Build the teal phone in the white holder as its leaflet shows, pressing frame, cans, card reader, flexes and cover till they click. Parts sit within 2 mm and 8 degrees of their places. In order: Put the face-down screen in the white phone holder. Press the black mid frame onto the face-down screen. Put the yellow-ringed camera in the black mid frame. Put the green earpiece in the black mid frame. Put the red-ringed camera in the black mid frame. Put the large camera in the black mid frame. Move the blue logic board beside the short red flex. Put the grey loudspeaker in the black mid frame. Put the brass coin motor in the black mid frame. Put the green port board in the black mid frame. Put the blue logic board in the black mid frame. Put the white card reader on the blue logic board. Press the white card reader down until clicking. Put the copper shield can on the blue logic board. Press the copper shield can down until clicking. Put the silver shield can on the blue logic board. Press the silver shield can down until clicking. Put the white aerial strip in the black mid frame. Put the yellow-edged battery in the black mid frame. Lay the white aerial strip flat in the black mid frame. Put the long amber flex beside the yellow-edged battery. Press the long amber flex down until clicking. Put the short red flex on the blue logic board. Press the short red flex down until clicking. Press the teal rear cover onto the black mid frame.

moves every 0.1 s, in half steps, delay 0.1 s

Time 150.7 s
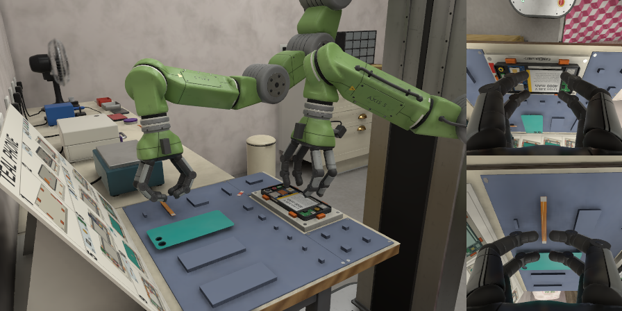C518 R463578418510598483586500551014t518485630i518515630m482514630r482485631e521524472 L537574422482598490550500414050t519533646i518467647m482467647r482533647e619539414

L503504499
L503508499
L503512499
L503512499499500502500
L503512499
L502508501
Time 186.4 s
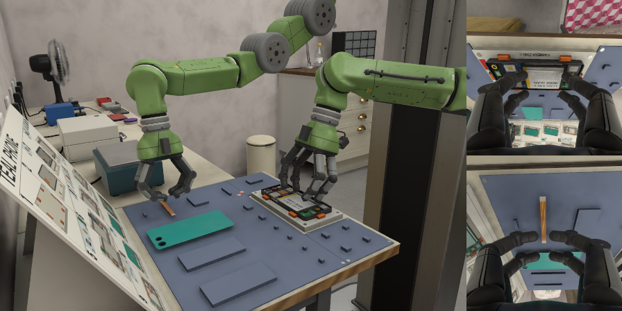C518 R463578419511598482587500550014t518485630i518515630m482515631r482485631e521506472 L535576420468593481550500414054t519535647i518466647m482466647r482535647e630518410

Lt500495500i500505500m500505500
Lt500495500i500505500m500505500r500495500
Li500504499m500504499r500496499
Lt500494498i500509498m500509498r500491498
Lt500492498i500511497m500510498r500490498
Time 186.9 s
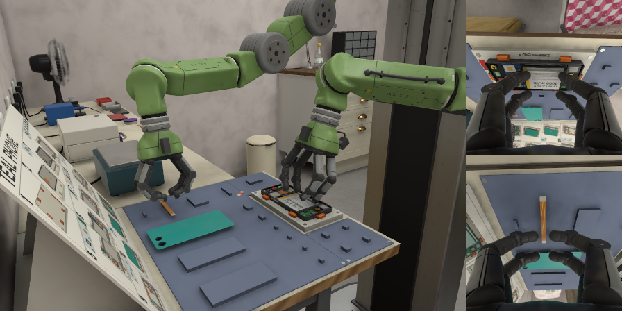C518 R463578419511598482587500550014t518485630i518515630m482515631r482485631e521506472 L535576420468593481550500414044t518530647i518470647m482472646r482528646e630518410

hold
Lm500503499r500496499
hold
Lt500493498r500501500
hold
L504498500
L504496502
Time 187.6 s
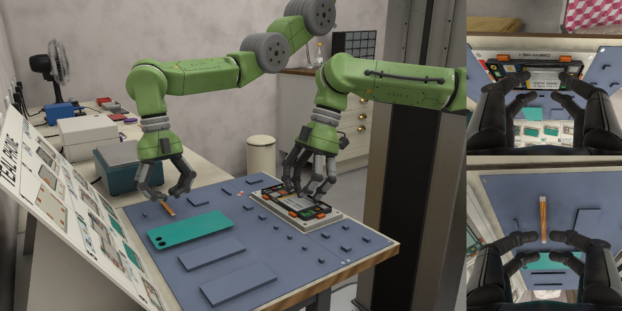C518 R463578419511598482587500550014t518485630i518515630m482515631r482485631e521506472 L535576420468593481550500414044t518530646i518470647m482481644r482520644e630518410

L507496505
L510496507
L510500507
L508502506
L507504505
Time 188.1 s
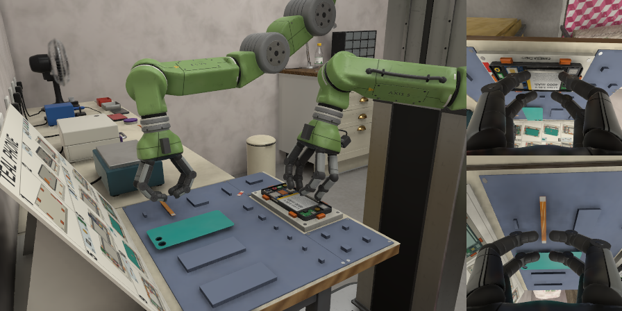C518 R463578419511598482587500550014t518485630i518515630m482515631r482485631e521506472 L537575422468593481550500414044t518530646i518470647m482481644r482520644e630518409

L506504502
hold
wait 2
L503500499
L503502499
hold
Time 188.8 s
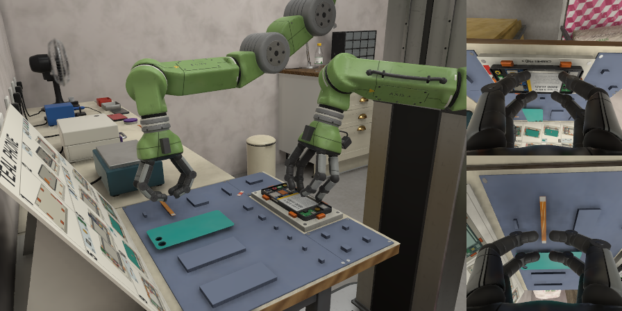C518 R463578419511598482587500550014t518485630i518515630m482515631r482485631e521506472 L537576422468593481550500414044t518530646i518470647m482481644r482520644e631518409

L502502501
hold
L503502499
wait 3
Li500510498m500499501
Lt500496499i500506499m500495501r500504501
Lt500502500i500499500m500488502r500512502
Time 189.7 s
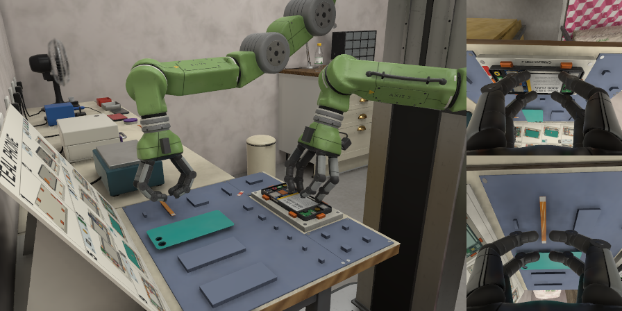C518 R463578419511598482587500550014t518485630i518515630m482515631r482485631e521506472 L537577422468593481550500414044t518530646i518470647m482481644r482520644e631518409

L503502499t500504500i500497500m500487502r500513502
Lt500505500i500496500
Lt500503500i500496500
Li500496500
L502500501i500496500
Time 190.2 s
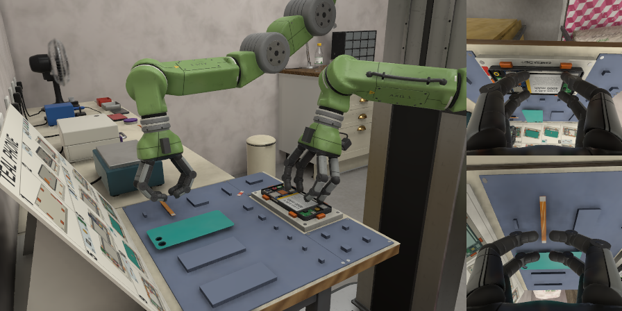C518 R463578418511598482587500550014t518485630i518515630m482515631r482485631e521506472 L537577422468593481550500414050t518534646i518468646m482467647r482533647e631518409

Lt500503500i500492500m500496500r500504500
Li500492500
Li500493500
hold
Lt500502501i500498501
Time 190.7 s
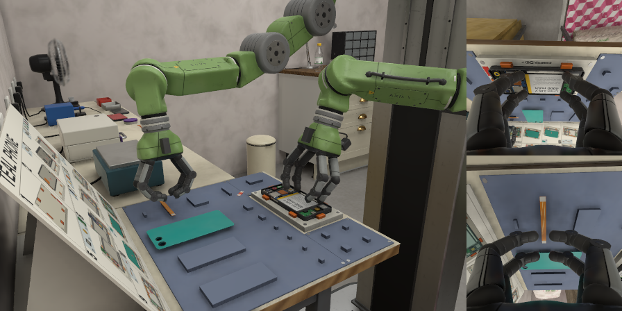C518 R463578419511598482587500550014t518485630i518515630m482515631r482485631e521506472 L537577422468593481550500414060t518536646i518460646m482463647r482537647e630518409

hold
Lt500502501i500501501
Lt500502500
Li500502500
Lt500499500i500504500m500502500r500498500
Li500505500
L503492499i500501500m500501500r500499500
L503480499t500495499i500506499m500507499r500493499
L500474496505500493500t500492498i500511498m500512498r500488498
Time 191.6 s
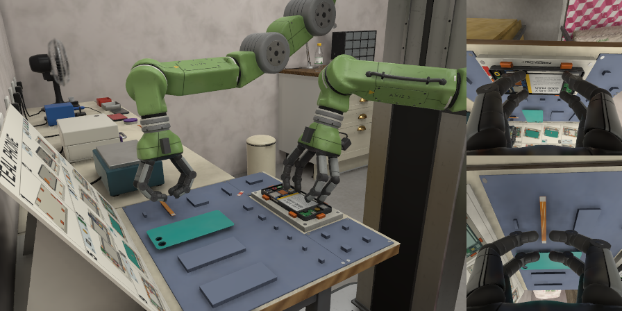C518 R463578419511598482587500550014t518485630i518515630m482515631r482485631e521506472 L537577422468593481550500414057t518535647i518463647m482465647r482535647e630518409

Re496500498 L497476488511500479500t500501500i500502500m500499500r500501500e466488524
L494482482517500470500t500504501m500495501r500505501
L493488480518500468500t500504501
L494492482515500474500
L496494485510500481500
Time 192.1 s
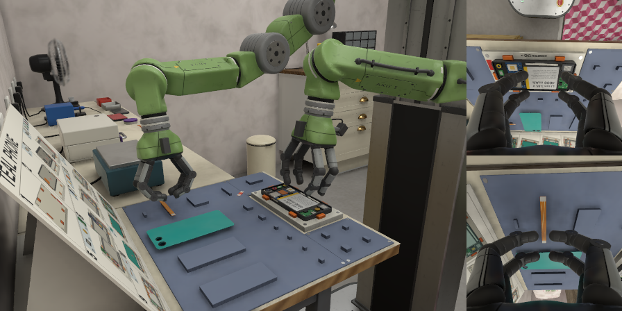C518 R463578419511598482587500550014t518485630i518515630m482515631r482485631e521506472 L536572420485599492550500413052t518534647i518466647m482466647r482534647e622516414

R504498500 L500496489507500490500
hold
hold
hold
hold
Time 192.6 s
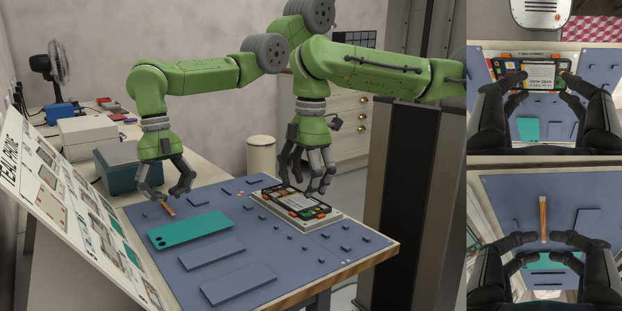C518 R463578419511598482587500550014t518485630i518515630m482515631r482485631e521506472 L536571418494600497550500413053t518534647i518466647m482465647r482535647e617515415

R503504499 Lt500506500i500494500m500495500r500505500
R503512499 Lm500494500r500506500
R503522499
R502526501
R500522500
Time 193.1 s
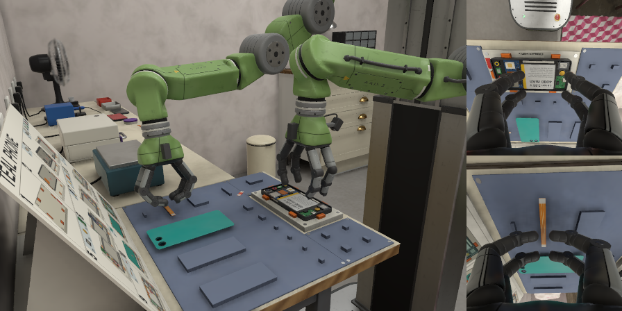C518 R463581418511598482587500550014t518485630i518515630m482515631r482485631e520506472 L536571418494600497550500413064t518540647i518460647m482460647r482540647e617515415

R502516501t500503500i500498500m500497500r500503500
R503506499t500505500i500495500m500495500r500505500
Rt500505500m500495500r500505500
Rt500504500i500495500m500495500r500505500
Rt500503500i500495500m500495500r500505500
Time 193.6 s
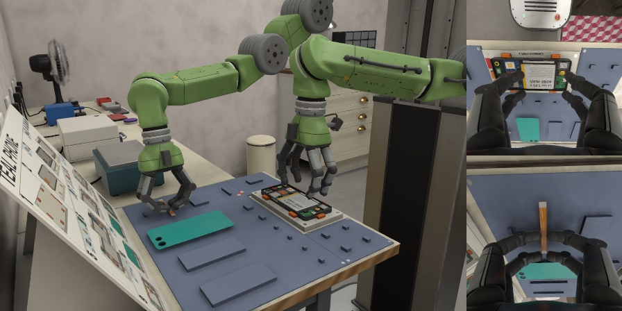C518 R463584418511598482587500550005t518490630i518511630m482510631r482489631e520507472 L536571418494600497550500413064t518540647i518460647m482460647r482540647e617515415

Rt500501500i500498500m500495500r500505500
Rt500500499m500499499r500501499
Rt500502498i500495497m500497497r500503497
Rt500503498m500496497r500504497
Rt500504498i500494496 L501500498
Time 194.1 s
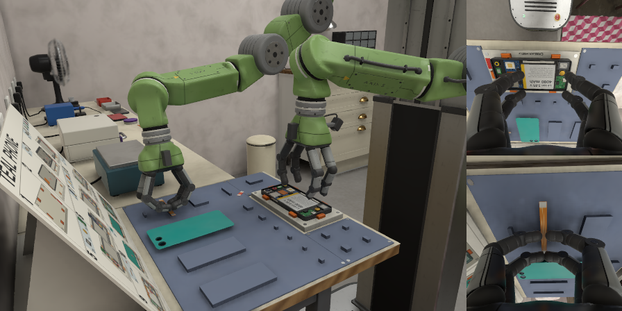C518 R463584418511598482587500550004t518490630i518510631m482506630r482493630e520507472 L536571418494600497550500413064t518540647i518460647m482460647r482540647e617515415

Ri500494497m500496498r500504498 L496494494
L487486486
L468476469
L451470451501502498500
L434472435502500496500
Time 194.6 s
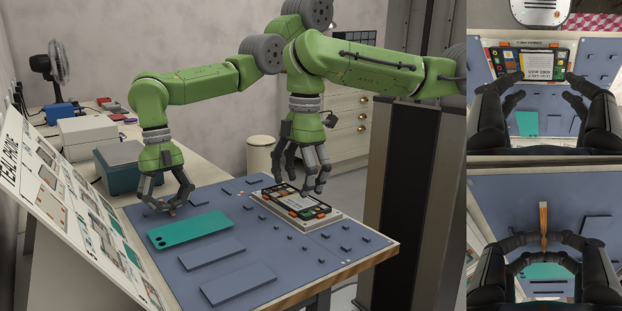C518 R463584419511598482587500550004t518490631i518510631m482506629r482494629e520507472 L531568413494600497550500413064t518540647i518460647m482460647r482540647e613515415

L421476425502500496500
L416484421502500496500
R504496500 L415490418
R511482500 L415498418501500498500
R524466499 L417502419501500498500
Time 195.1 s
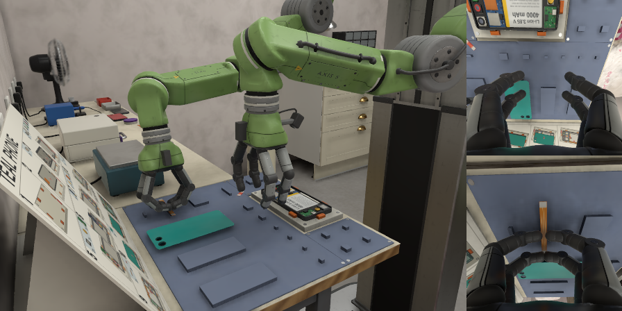C518 R463584418511598482587500550004t518490631i518510631m482506629r482494629e520507472 L510564393498600499550500413064t518540647i518460647m482460647r482540647e589511411

R561464495 L427508427
R598468494500500500500 L439510439500500500500
R625478492 L459508459
R635484490 L476506475
R639492490 L491504490
